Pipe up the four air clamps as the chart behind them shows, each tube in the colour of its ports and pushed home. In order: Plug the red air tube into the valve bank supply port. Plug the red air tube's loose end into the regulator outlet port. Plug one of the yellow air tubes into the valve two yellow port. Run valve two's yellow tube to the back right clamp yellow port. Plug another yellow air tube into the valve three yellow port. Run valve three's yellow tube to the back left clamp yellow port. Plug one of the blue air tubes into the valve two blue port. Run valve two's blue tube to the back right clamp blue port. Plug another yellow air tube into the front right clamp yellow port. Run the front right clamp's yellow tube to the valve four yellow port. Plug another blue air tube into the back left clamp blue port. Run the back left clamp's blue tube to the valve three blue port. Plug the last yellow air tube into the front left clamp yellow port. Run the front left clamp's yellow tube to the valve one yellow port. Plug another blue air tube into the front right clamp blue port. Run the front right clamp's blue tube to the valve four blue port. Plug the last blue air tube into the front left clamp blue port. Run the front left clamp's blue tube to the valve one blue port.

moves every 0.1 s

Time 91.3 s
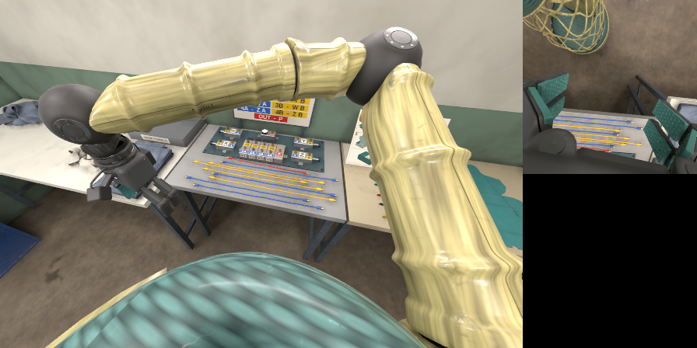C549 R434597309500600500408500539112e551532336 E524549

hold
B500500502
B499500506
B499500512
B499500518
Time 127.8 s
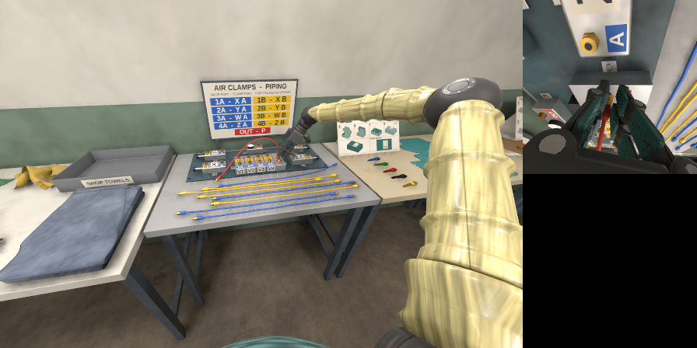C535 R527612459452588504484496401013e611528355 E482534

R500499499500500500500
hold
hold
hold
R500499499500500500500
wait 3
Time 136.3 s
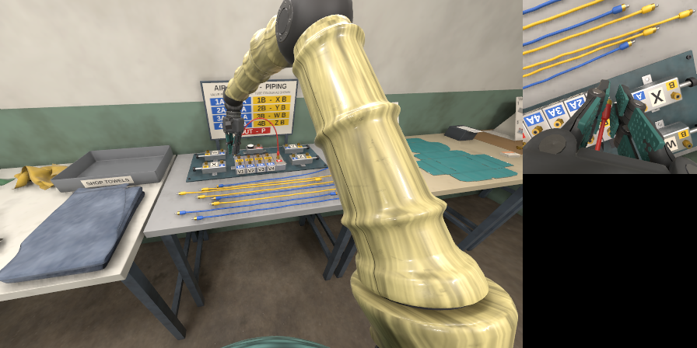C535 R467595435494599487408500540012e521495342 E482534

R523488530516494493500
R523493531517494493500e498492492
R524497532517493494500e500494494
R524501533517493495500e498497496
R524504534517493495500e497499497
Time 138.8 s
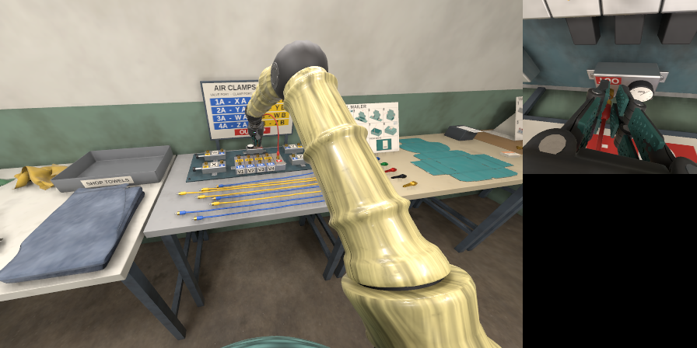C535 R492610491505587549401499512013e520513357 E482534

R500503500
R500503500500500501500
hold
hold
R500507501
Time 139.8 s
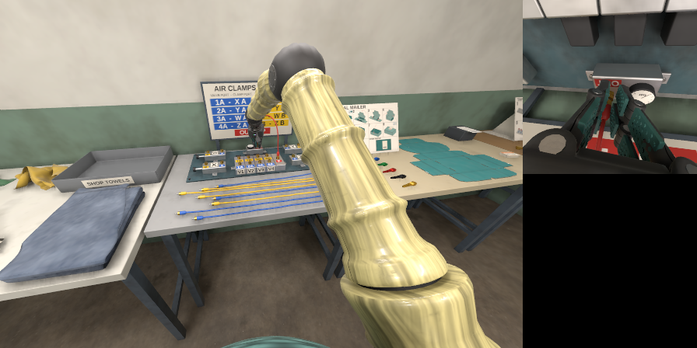C534 R492612492504585552401498512013e519514358 E482534

hold
R500509500
R500503500
R500498499
R499497499
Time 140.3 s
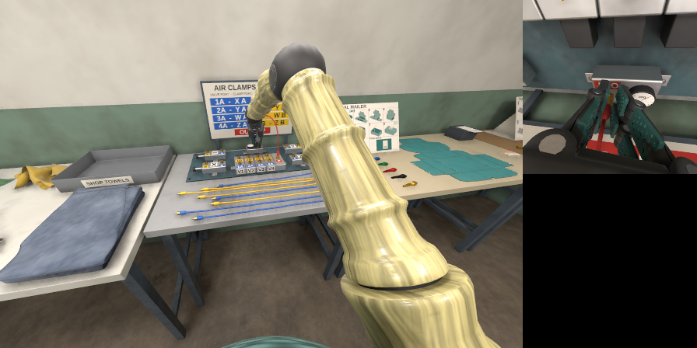C535 R492613492504586550401498512013e519513357 E482534

R499497499
hold
hold
R500499499
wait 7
R500499500500500500514
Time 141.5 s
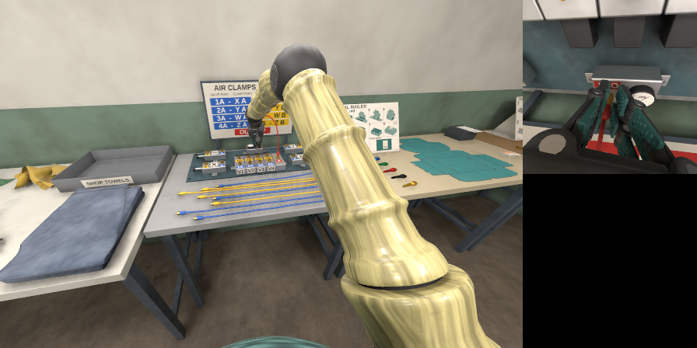C535 R492613492504587550401498512013e520514357 E482534

hold
hold
hold
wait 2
R498486489
R497472477
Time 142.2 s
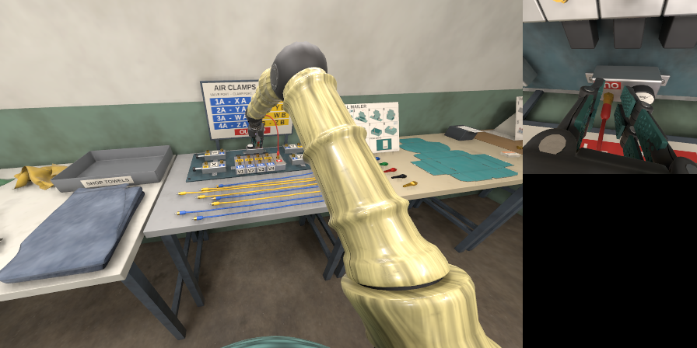C535 R492611490504587549401498512027e520511355 E482534

R496463465499501501500
R495467458497502502500
R495475453494504505500
R496481449491506508500
R500487447489508509500
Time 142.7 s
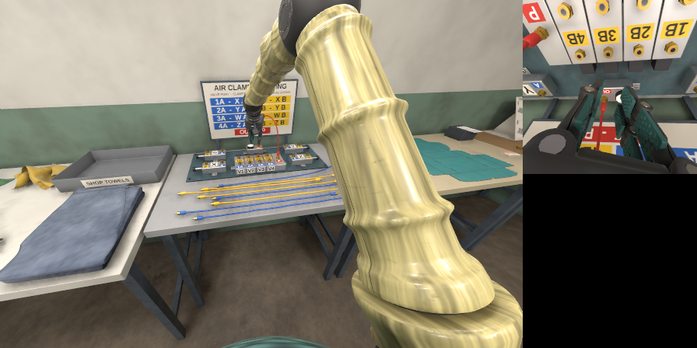C535 R490595467500590543402492518027e523491339 E482534

R504492447489509510500
R506496446488509511500
R508496447487508511500e537478481
R507497448487509511500e538482483
R503498450487509511500
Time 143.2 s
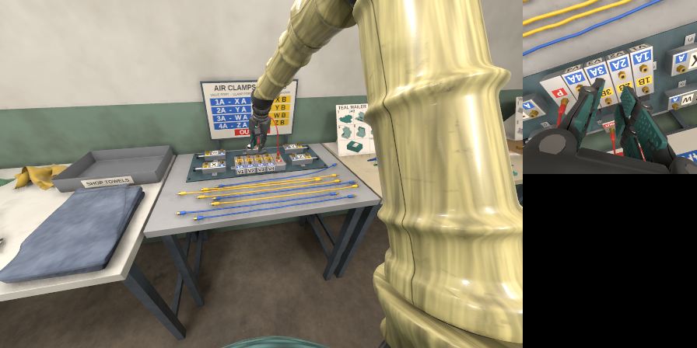C535 R494592438488596525409479537027e539477327 E482534

R496498457487509511500
R489498464486509512500
R484500470486510512500
R481501474487510512500
R478500476487509512500
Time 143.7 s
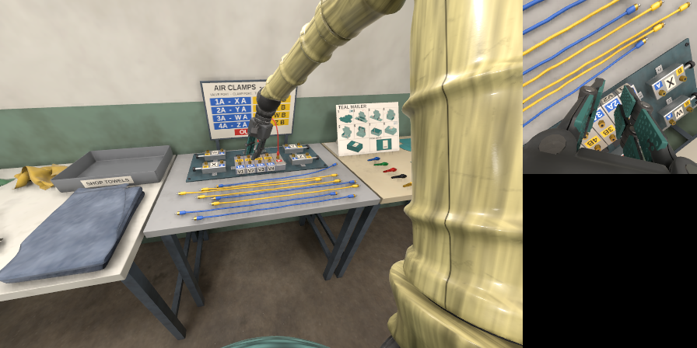C535 R488591419470595506423473558027e552474323 E482534

R479501479487509512500
R476505483487510512500
R474507488487510512500
R471509492487509512500
R471511495488509512500
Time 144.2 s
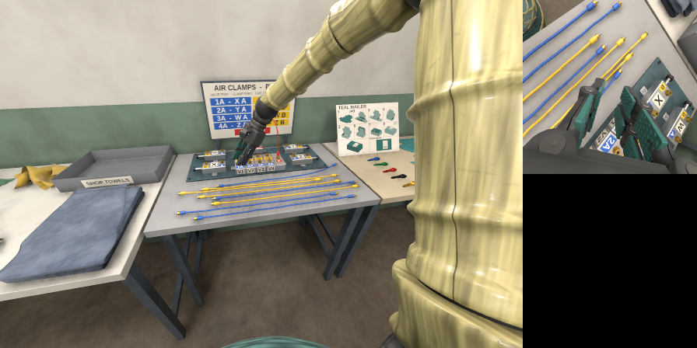C534 R475594410451586491441475577027e559479330 E482534

R471512496488510512500
R471512496487510512500
R471512496487510513500
R470513496488510513500
R471513496488509512500
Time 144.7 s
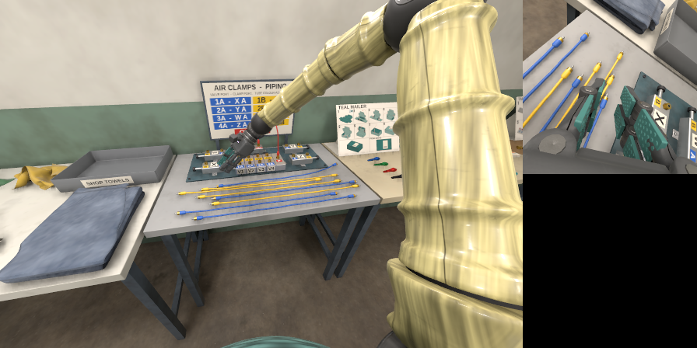C535 R459601407431570483461484591027e564491343 E482534

R471514496488510512500
R472518497489510512500
R475523497489509511500
R479530497491507509500
R484532498494505507500
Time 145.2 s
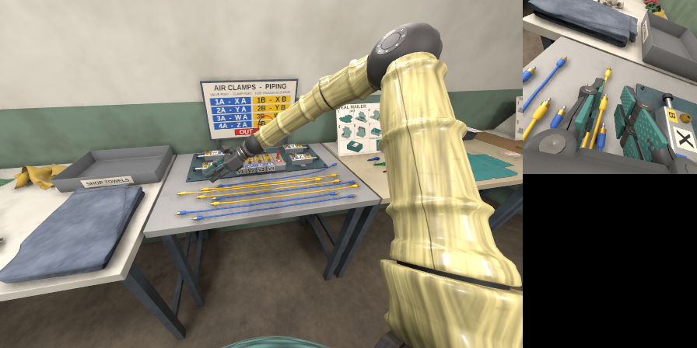C535 R445612405417552482478498597027e570509358 E482534

R492521499497503504500
hold
hold
hold
hold
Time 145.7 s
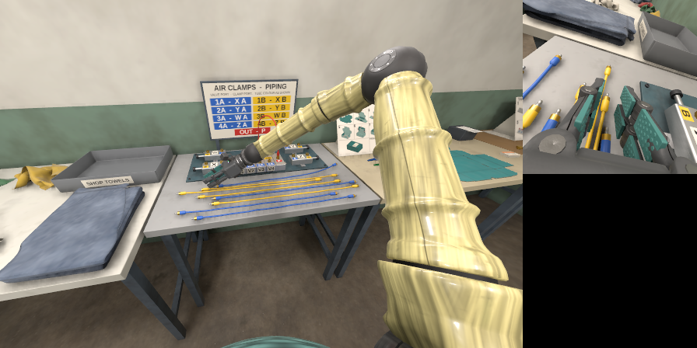C535 R443617404414549483480500598027e572515362 E482534

hold
R500500500
hold
R500501501
hold
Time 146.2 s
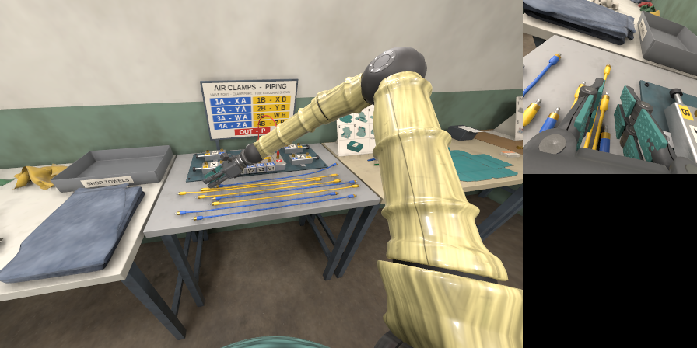C535 R443617405414549483481500598027e572515362 E482534

hold
hold
R493504499494500499496
R488508498489500499493
R486510498488500498500
R489509499490500499500
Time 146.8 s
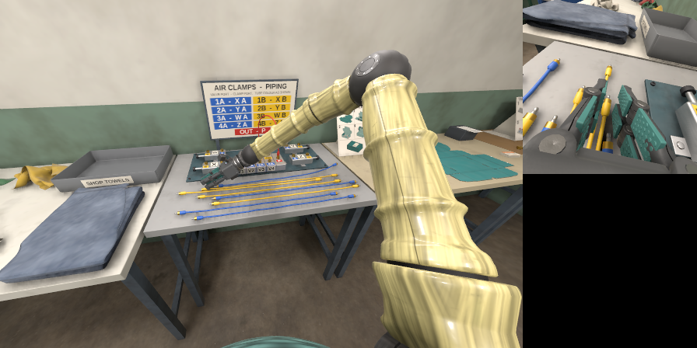C535 R439620404415548477481513597020e565516364 E482534

R492507499494500499500
R495507499
R498504499
hold
hold
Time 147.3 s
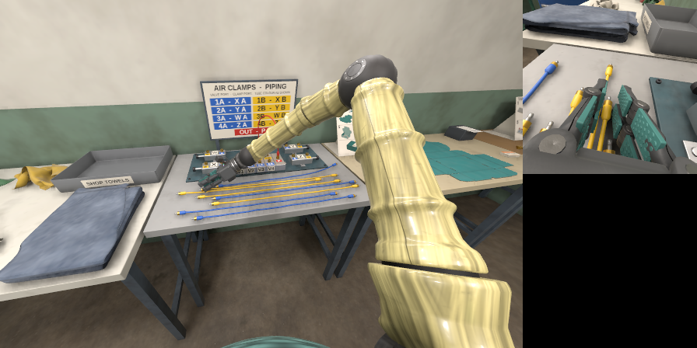C535 R436623404416548474481518596020e561518365 E482534

R500501500500500500480
hold
hold
hold
R500500500
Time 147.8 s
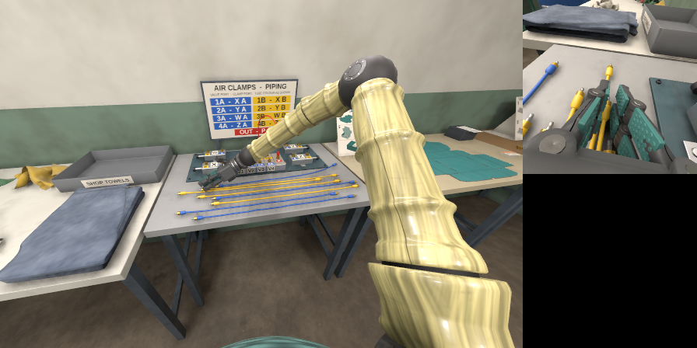C535 R437623404416547474481518596013e561519365 E482534

R501489500501500499500
R503476501502499497500
R508463502503498491500
R511457504504498486500
R513454508505497483500
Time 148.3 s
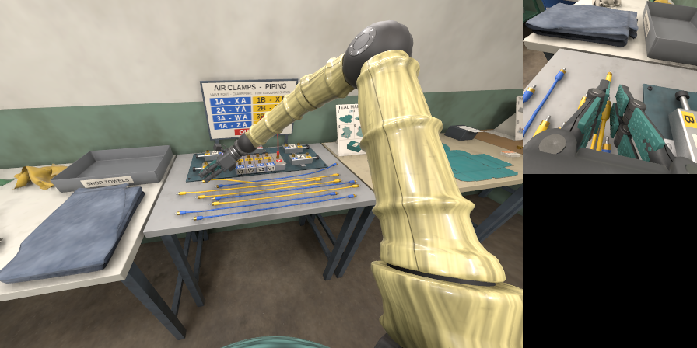C535 R440609405422557475481516597013e555503355 E482534

R513455512505497483500
R506462524504498486500
R497468537503498491500
R492481546501498495500
R492491551500498498500
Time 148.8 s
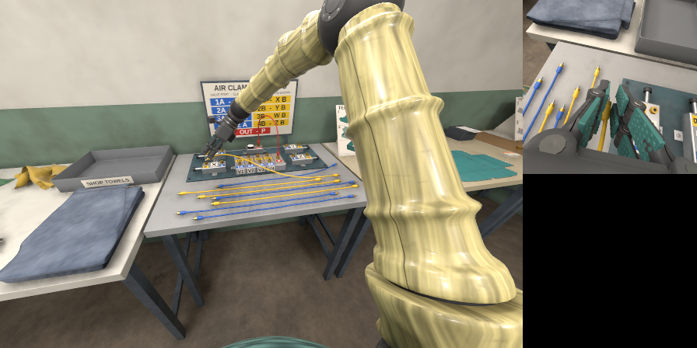C534 R441590421438574476480514597013e537493345 E482534

R500498551501496500500
R510501548502493499500
R518501537503492494500
R521501524505492489500
R518499513507493485500
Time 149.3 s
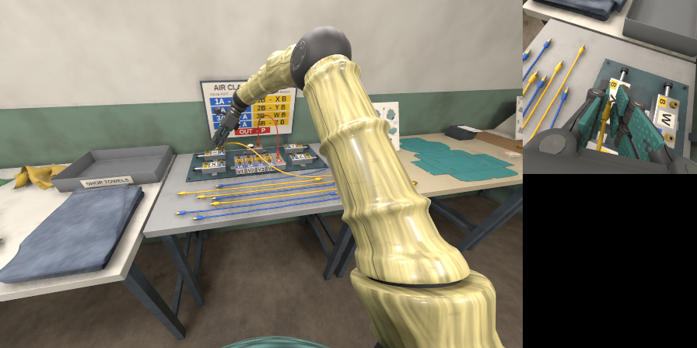C535 R447590443448580472469513594013e529508356 E482534

R514500508508494484500
R512502507508494483500
R512502507509495483500
R513502506509495483500
R513501505509495483500
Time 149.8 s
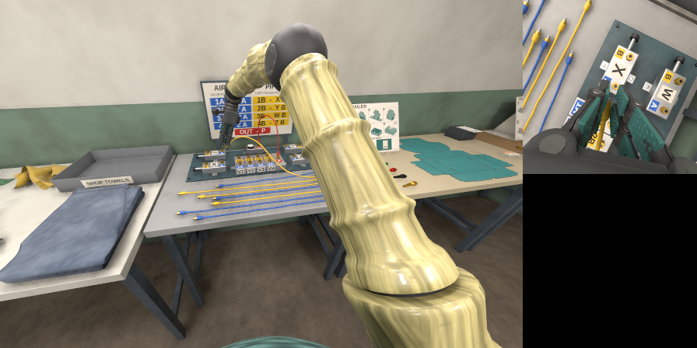C535 R454590448477596482462508592013e516507351 E482534

R513502506509495483500
R513502507509495484500
R516500508509495484500
R518499508510495484500
R519500509510495484500
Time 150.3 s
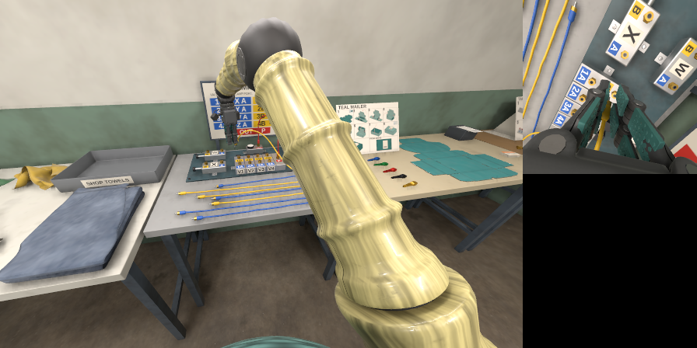C535 R463591452506600498456504590013e503506344 E482534

R519502509510495483500
R519507510511496483500
R519511509511496484500
R518512508511497484500e483503491
R517513508510497485500e491502496
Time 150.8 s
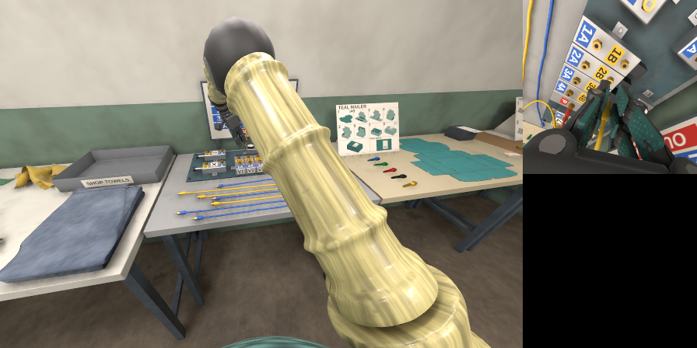C534 R473595458535592519450501587013e492507338 E482534

R511509505506498491500e495501498
R503504501e498500499
R500500499501500499500e499500499
hold
hold
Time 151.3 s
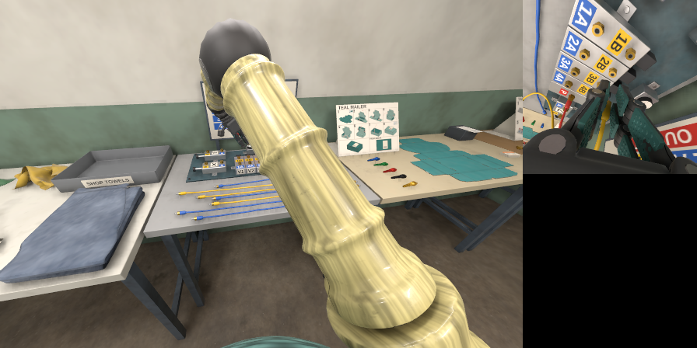C535 R475597459541588525449500586013e490508338 E482534

hold
R499514498500500501500e507500505
R497528496501500502500e509502508
R498529497
R498521498
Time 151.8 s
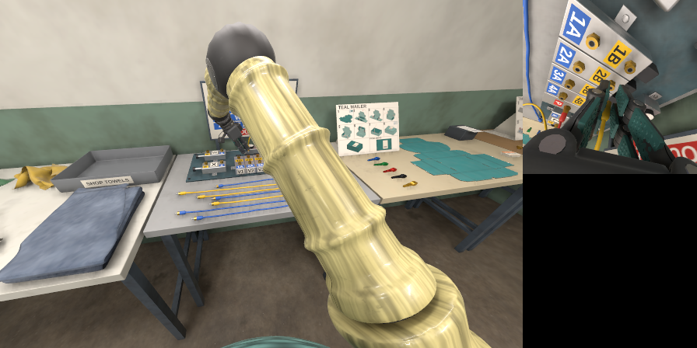C535 R475606458540588526449498586013e492508340 E482534

R498513498
R500510499
R501507500
R500505500
hold
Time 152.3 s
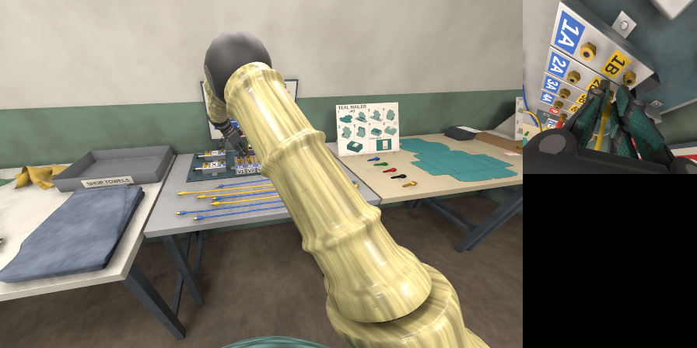C534 R474611458540588526449498586013e491511341 E482534

hold
hold
R502508500
R502514501
R502515501
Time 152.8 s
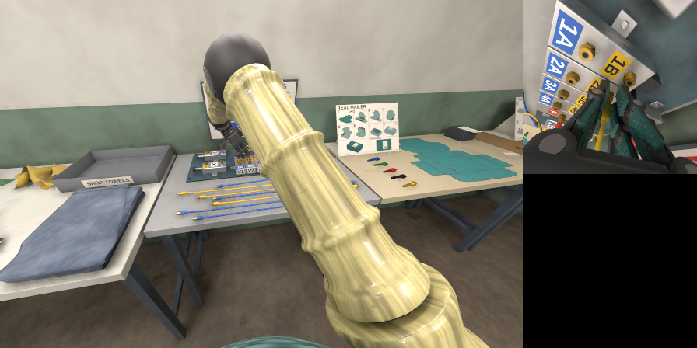C534 R474612458540588527449497586013e490511341 E482534

R502516500
R500516499
R499516498
R499516499
R500514499
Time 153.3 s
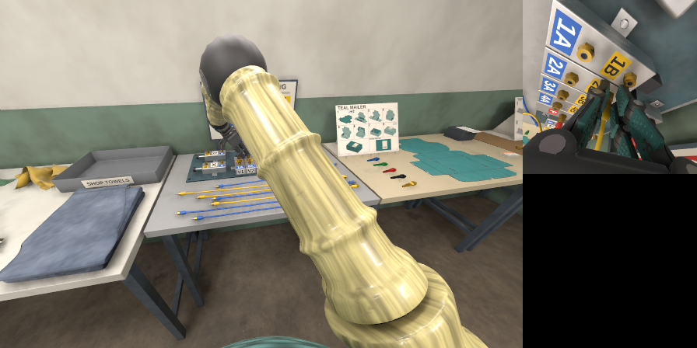C534 R474612459541587528449496586013e489512341 E482534

R500509499
R500503499
R499502499
hold
R499502498
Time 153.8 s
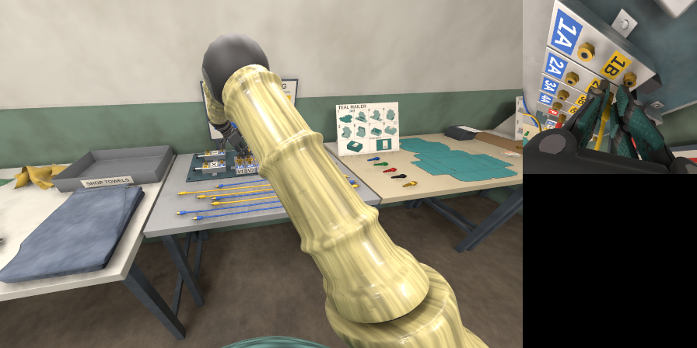C534 R474612458541587526449498586013e490511341 E482534

hold
hold
R500507499
R501511500
R502515500
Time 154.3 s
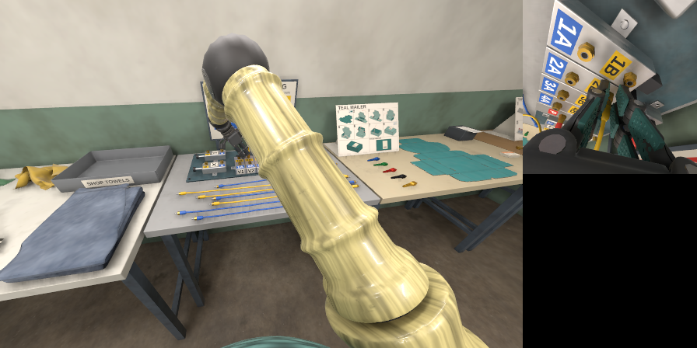C534 R475612459540587527449497586013e490512341 E482534

R502519501
R500520499
R498519498
hold
R500517499
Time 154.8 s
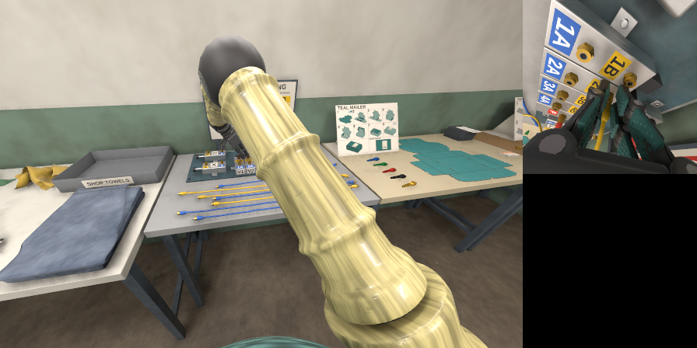C534 R474613459541586529449496586013e488512341 E482534

R500510499
R500502498e511496505
R499501498
hold
R499501498
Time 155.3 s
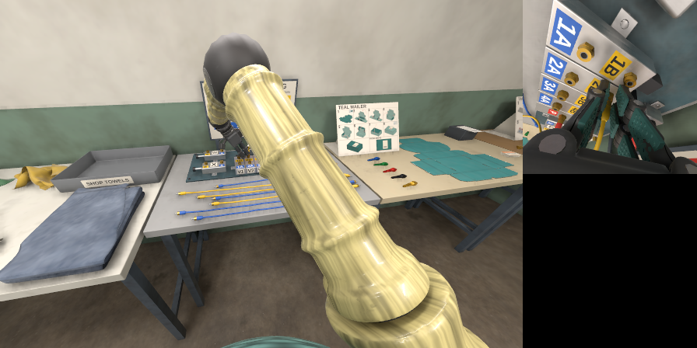C535 R474612458541587527449498586013e490511341 E482534

hold
hold
hold
hold
hold
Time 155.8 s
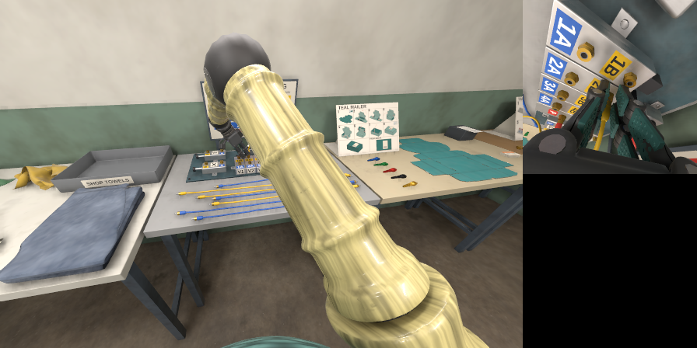C535 R475612458541587527449498586013e490511341 E482534

hold
hold
hold
hold
hold
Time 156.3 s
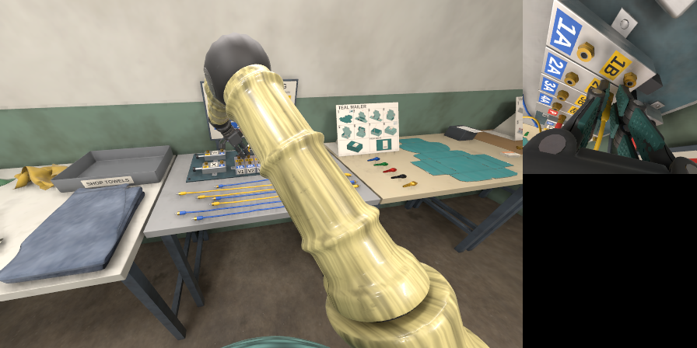C535 R475612458541587527449498586013e490511341 E482534

hold
hold
hold
hold
hold
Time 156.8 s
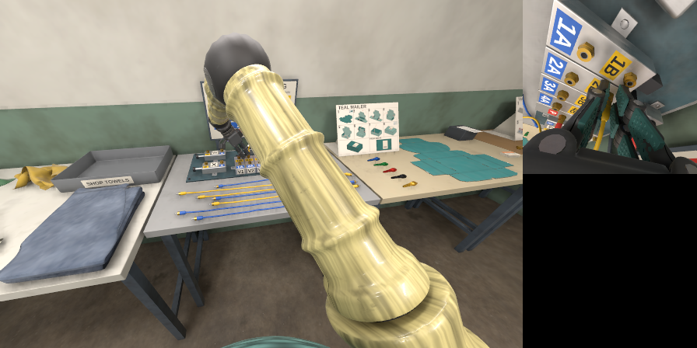C535 R475612458541587527449498586013e490511341 E482534

hold
hold
hold
hold
hold
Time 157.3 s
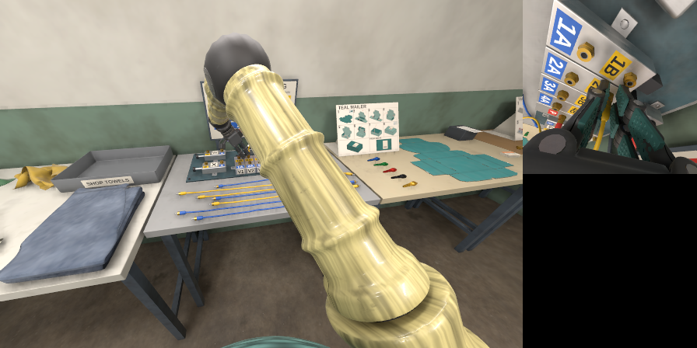C535 R475612458541587527449498586013e490511341 E482534

hold
hold
hold
hold
hold
